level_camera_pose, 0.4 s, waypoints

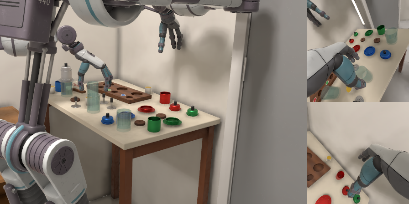R 82 299 1789, 0 100 0, 51 0 86, 119, tips 21 -14 152, 30 130 154, 6 130 155. L -241 464 1658, 0 100 0, -99 0 -15, 84, tips 22 -6 153, 33 -110 155, 9 -110 154. Base. Camera 581, 1 30 95, 100 -4 0
R520575697500600500551500586119t500500500i500500500m500500500 L440616664500600500401500485084t500500500i500500500m500500500 B500500500

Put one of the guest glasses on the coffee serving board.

L440617665500600499401500485081t500497500i500502500m500503500
